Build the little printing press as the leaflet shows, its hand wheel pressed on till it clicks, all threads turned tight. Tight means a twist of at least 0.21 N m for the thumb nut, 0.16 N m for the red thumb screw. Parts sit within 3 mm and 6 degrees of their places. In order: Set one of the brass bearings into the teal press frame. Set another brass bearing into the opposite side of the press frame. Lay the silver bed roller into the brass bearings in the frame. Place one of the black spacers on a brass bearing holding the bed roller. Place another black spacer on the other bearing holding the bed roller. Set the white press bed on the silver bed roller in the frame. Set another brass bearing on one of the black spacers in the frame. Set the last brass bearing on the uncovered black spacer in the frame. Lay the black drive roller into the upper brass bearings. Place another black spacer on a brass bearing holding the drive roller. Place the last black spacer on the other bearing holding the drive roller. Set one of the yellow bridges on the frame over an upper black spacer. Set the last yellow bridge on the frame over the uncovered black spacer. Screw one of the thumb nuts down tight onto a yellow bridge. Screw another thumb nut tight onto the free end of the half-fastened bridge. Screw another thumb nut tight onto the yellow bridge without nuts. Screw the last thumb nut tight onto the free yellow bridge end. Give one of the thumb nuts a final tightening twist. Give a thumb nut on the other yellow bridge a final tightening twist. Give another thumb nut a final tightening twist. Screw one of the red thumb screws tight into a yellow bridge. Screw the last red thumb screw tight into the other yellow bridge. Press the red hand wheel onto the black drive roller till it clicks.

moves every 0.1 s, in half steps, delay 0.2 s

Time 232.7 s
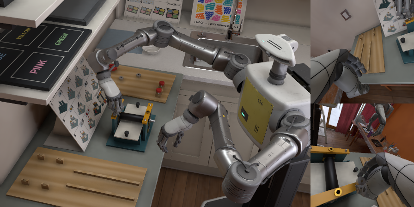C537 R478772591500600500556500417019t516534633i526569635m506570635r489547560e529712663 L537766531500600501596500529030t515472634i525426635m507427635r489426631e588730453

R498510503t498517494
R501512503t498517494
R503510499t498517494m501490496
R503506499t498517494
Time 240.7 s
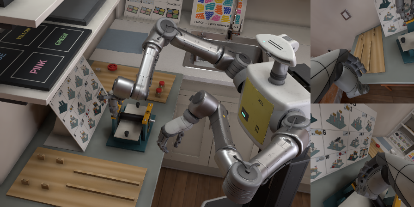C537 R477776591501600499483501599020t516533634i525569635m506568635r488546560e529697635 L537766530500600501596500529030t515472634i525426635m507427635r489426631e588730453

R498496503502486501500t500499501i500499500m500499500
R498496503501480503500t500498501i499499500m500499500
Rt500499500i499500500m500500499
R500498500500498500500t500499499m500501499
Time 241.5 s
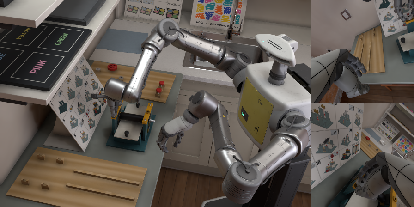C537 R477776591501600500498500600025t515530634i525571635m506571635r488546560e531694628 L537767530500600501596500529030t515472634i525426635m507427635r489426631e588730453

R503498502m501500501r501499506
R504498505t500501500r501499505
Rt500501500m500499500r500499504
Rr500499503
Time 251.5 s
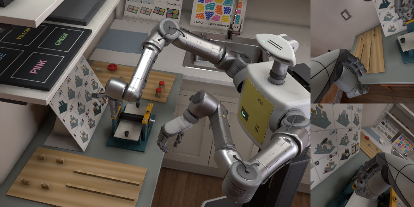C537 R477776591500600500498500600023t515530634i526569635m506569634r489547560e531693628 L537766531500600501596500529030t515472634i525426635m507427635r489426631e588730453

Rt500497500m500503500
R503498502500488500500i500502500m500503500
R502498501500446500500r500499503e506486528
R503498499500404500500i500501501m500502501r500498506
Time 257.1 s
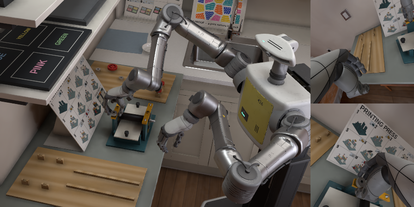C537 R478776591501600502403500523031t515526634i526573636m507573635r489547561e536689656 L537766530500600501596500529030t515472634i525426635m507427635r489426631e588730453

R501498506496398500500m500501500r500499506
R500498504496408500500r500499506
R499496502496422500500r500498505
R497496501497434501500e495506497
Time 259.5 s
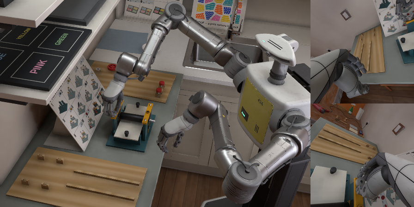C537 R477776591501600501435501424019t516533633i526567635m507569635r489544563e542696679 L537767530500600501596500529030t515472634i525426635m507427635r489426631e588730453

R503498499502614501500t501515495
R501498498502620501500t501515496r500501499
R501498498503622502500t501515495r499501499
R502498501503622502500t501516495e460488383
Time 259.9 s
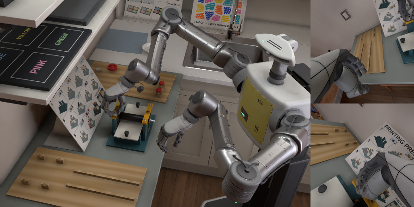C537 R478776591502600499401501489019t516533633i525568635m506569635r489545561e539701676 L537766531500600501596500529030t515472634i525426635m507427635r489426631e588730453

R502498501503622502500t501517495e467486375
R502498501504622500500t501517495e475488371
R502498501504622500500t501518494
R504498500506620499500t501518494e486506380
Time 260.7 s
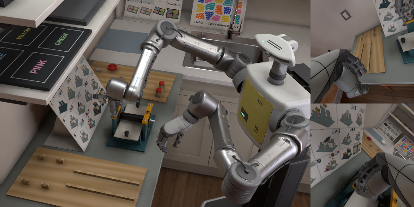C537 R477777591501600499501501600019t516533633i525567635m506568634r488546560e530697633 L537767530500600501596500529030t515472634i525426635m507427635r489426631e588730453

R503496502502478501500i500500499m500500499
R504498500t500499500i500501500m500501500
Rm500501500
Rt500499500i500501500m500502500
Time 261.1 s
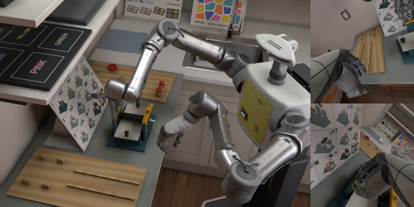C537 R477777591500600500498500600023t515530634i526568635m506569634r488546560e531694629 L537766531500600501596500529030t515472634i525426635m507427635r489426631e588730453

R502498501t500497500i500503500m500503500
hold
Rt500499500
R502498501500482500500i500502500m500501500r500498505e502496501
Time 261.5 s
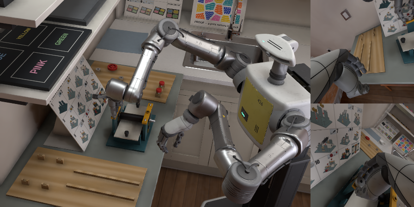C537 R477777591500600500498500600027t515528634i526571635m506572635r488546560e531694629 L537767530500600501596500529030t515472634i525426635m507427635r489426631e588730453

R502498501500436500500t500499500m500501500r501499506
R503498502500398500500m501502500r501500507
R505498503498382499500i500501500r500499506e515482592
R505498503498378499500
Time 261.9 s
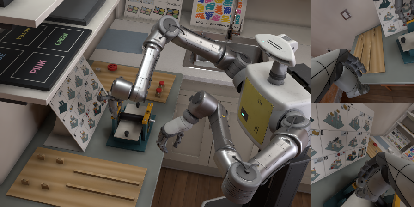C537 R477777591500600501468499595030t515527634i526574635m506573635r489545565e532692633 L537767530500600501596500529030t515472634i525426635m507427635r489426631e588730453

R505498503497378501500r500499503e520504614
R503500502497380501500
R503498502496380500500e527524614
R503498502497382498500
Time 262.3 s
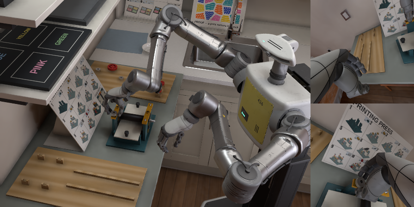C537 R478777591501600501406500534032t515527634i526575635m507575635r489544571e535689654 L537766531500600501596500529030t515472634i525426635m507427635r489426631e588730453

R505498503497392501500e525518573
R502496504496400500500
R501496503496412500500
R500496500497428501500
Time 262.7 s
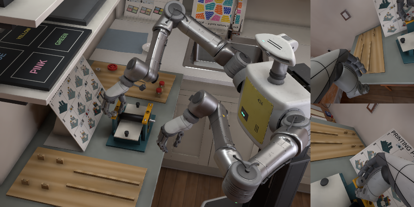C537 R478777592501600502411502454032t515527634i526575635m507575635r489544571e541693674 L537766531500600501596500529030t515472634i525426635m507427635r489426631e588730453

R499496497497436501500e490526505
R499496497498434499500e477570518
R502500501500424500500e467602519
R503498502498414499500
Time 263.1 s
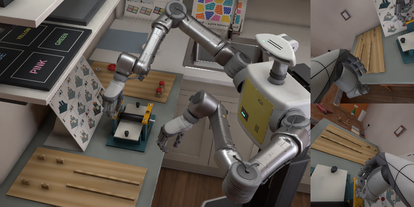C537 R477777591500600501448501414032t515527634i526575635m507575635r489544571e542694677 L537767530500600501596500529030t515472634i525426635m507427635r489426631e588730453

R503498502499404497500t500502500i500497500m500498500
R504496498499392497500t501504501i500495500m500496501
R503498495499400497500i500495500
R505498496500428496500t501504500i500496500m500495500
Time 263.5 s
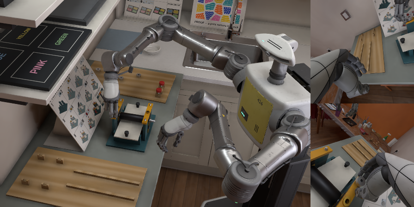C537 R477777592499600501512501401030t515528634i526573635m507574635r489544571e535712678 L537766531500600500596500529030t515472634i525426635m507427635r489426631e588730453

R506498499502466497500t500502499i500498499m500499499
R504498500503504499500t501508497i499496498m500497498r500500498
R503498502503544499500t501516495i499493498m499494497r500500497e514486527
R503498502503584499500t502521493i498491497m499491496r500500497
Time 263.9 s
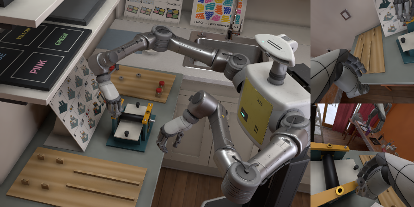C537 R477777591500600499552499414023t515531634i526569635m507570635r489544571e528720666 L537767530500600501596500529030t515472634i525426635m507427635r489426631e588730453

R503498502502604501500t501520494i498490497r500500497e545450568
R504498500501602503500t501519494i498489497m500492497r500500497
R504498500499594502500t501519494r500500497e535438527
R503498499499586502500t501519494r500501497
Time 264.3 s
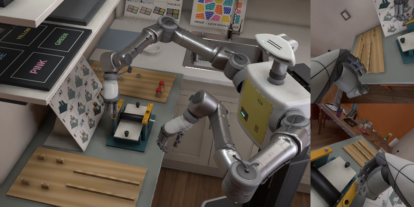C537 R477777592501600501503501400019t516534633i526569635m506568634r489544568e535713677 L537766531500600501596500529030t515472634i525426635m507427635r489426631e588730453

R504498500499580502500t501519494r500501497
R506498499499576502500t501519494r500501497e506494506
R506498499501582503500t501518494r500501497
R503498499501594503500t500518494
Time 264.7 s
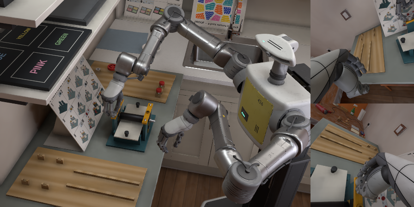C537 R477777592501600501437502423019t516534633i526569635m506568634r489545563e541701681 L537767530500600501596500529030t515472634i525426635m507427635r489426631e588730453

R503498499501604503500t500517494r500501499
R503498499501614503500t500517495
R501498498502620501500t500516495e459488403
R501498498503622502500t500517495m500493498
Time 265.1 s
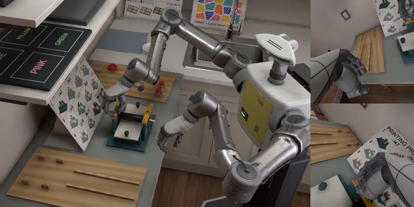C537 R478777591501600500402501482019t516534633i526569635m507568634r489546560e539703678 L537766531500600501596500529030t515472634i525426635m507427635r489426631e588730453

R503498499504620500500t500517495i498490497m500494498e463490378
R503498499504620500500t500516495i498491497
R502498501504622500500t500515495m500495498e473506381
R502498501504622500500t499515495e487490374
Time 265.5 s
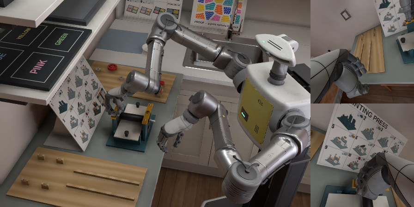C537 R477777591501600498424502566019t516533634i526569635m507567634r489546560e531701658 L537767530500600501596500529030t515472634i525426635m507427635r489426631e588730453

R504498500504610500500t499516495i499492498e504470370
R503496499503578499500t500518494i499492498m500495498e510474398
R503496499503542499500t500512497i499494499m500496499e507488436
R503496502502504501500t500502499i499498499m500498499
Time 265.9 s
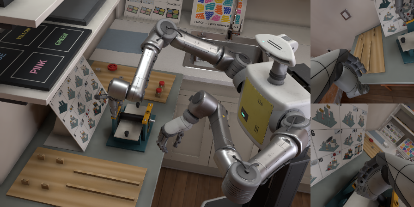C537 R477777591500600500497500600019t516533634i526568635m507568634r489546560e529697634 L537767530500600501596500529030t515472634i525426635m507427635r489426631e588730453

R503498502500480500500t500499500i499500499m500500499
R503498502500482500500t500499500
Rt500499500i500501500m500501500
Rt500499500m500501500
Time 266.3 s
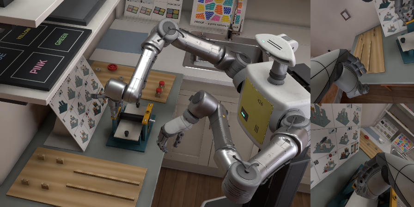C537 R477777591500600500499500600022t515531634i526570635m507568634r489546560e531694629 L537766531500600501596500529030t515472634i525426635m507427635r489426631e588730453

Rt500497500i500503500m500503500
R502498501500486500500m500503500
R502498501500444500500m500503500
R503498502500404500500m500501500e513476562
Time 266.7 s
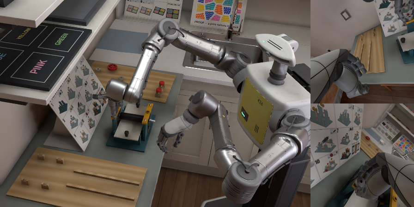C537 R478777591500600500497500600025t515530634i526571635m507570634r489546560e531694629 L537767530500600501596500529030t515472634i525426635m507427635r489426631e588730453

R505496503500386500500r500499503
R505498503497382501500t500499500m500501501r500499506
R505498503497382501500i500501500m500502501r500499506e520502612
R503500502498386499500r500499506
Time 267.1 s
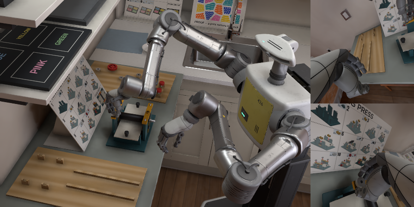C537 R477777591500600501433499575029t515528634i526573635m507573634r489545562e533689641 L537766530500600501596500529030t515472634i525426635m507427635r489426631e588730453

R502498501498398499500r500499505
R503498502497420501500t500501501i500499501m500498501r500499504e517518574
R503498502497458501500t501505501i500495501m500494501
R503498499497486501500t501508500i500492500m500495500
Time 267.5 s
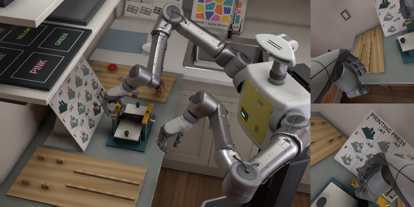C537 R478777591500600502400500506031t515527634i526574635m507574635r489544570e538691663 L537766531500600501596500529030t515472634i525426635m507427635r489426631e588730453

R501498498497498501500t501505500m500494500
R503498499i500499499m500498499
Rt501510497i499494498m500495498r500500499
Rt502524492i498488496m499489495r500500497
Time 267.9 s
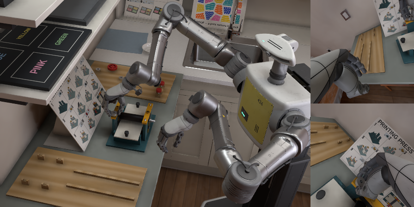C537 R477777591500600501400500494022t515531635i526569636m507569636r489544571e539692669 L537767530500600501596500529030t515472634i525426635m507427635r489426631e588730453

Rt503526491i497486496m499488495
R503498499500508500500t502525491i497486496m500488495r500500497
R503498499500528500500t502525491i497486496r500500497
R503498499500548500500t502524491r500500497
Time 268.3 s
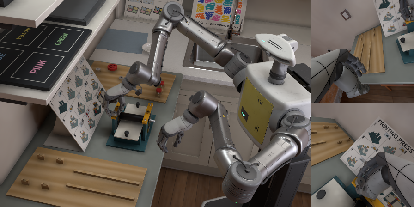C537 R478777591500600500400500494018t516534634i526569635m506567635r489544569e539692669 L537766531500600501596500529030t515472634i525426635m507427635r489426631e588730453

R501498498500558500500t502525491i498485495r500500497e484488438
R501498498502552501500t502527490i498484495m499488495r500501497
R503498499502530501500t503530488i497484494m499487494r500501497
Rt503530488r500501497
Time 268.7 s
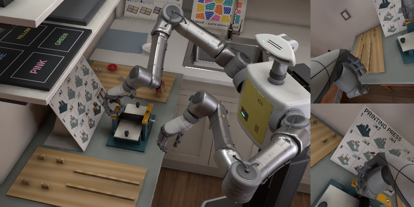C537 R478777591500600499404500528018t516534634i526568635m507567635r489544565e537690662 L537767531500600501596500529030t515472634i525426635m507427635r489426631e588730453

Rt503528489i497485495
Rt502528489m500488495r500501498
Rt502527489
Rt502526490i497486495r500501499
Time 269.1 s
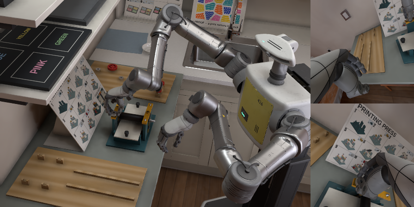C537 R478777591500600500407500536017t516534634i527568635m507567635r489545561e536690658 L537766531500600501596500529030t515472634i525426635m507427635r489426631e588730453

R501498498t501521492i497488496m499491496
R499498497500502500500t501517494i497490497m499493497
Rt501520493m500492497
Rt502525491i497488496m500490496
Rt503530488i497485495m500488495
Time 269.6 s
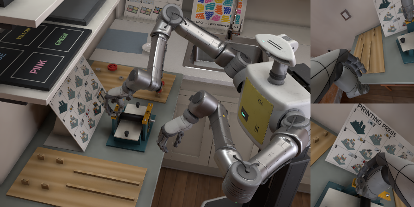C537 R477777591500600500407500537018t516533634i526568635m506567635r489546560e536690657 L537766531500600501596500529030t515472634i525426635m507427635r489426631e588730453

Rt503532487i497484494m499487494
R501496498500516500500t503532487
R502496497500540500500t503531488
R502496497502556501500t503531488i497485495m500488495
R502496497502560501500t503530488e487500435
R501496498500542500500t502529489i497486495m500489495
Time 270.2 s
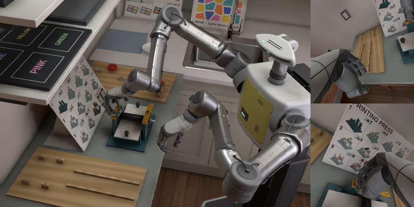C537 R477777591500600500413500549017t516533634i526567635m506566635r489546560e535690654 L537766531500600501596500529030t515472634i525426635m507427635r489426631e588730453

R501496498500520500500t502527489m500489495
Rt502526490i497487495
Rt502526491i497487496
Rt502525491m500489496
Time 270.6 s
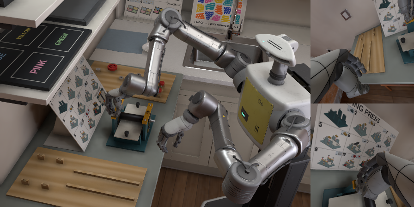C537 R477777591500600500431500572018t516534634i527567635m506567635r489546560e534689646 L537767530500600501596500529030t515472634i525426635m507427635r489426631e588730453

R503498499502518501500t502525491
R503498499502542501500t502525491m500490496
R501498498500556500500t501524492i497488496e490510444
R499498497500560500500t501523492
